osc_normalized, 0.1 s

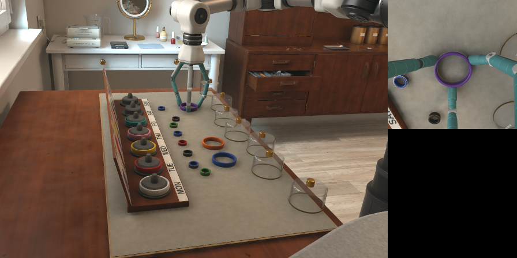R 393 -541 21, 0 0 -100, -44 90 0, 53, tips 0 -32 199, 29 17 199, -29 17 199. Base. Camera 1024 429 438, -52 -76 -40, -84 54 6

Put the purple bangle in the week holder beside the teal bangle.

[0.049, -0.001, 0.065, 0.001, 0.001, -0.021, 0.56, 0.000, 0.000, 0.000, 0.000, 0.000, 0.000, 0.000, 0.000, 0.000, 0.000, 0.000, 0.000]
